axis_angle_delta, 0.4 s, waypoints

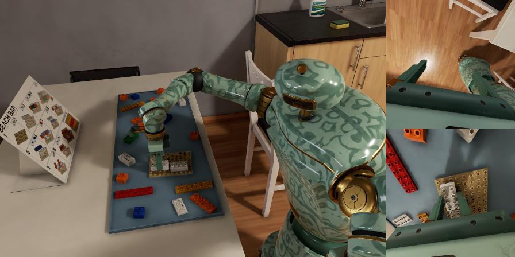R 584 -252 48, -1 0 -100, -19 -98 0, 30. L 351 432 195, 0 0 -100, 0 -100 0, 110. Base. Camera 657 637 792, -19 -81 -56, -97 26 -5

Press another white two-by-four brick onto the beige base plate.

right position: -0.4 0.0 -0.6; rotation: -0.01 0.05 -1.00 0.5; gripper: 2.1
left position: 0.0 0.0 0.0
base: 0.0 0.0 0.0
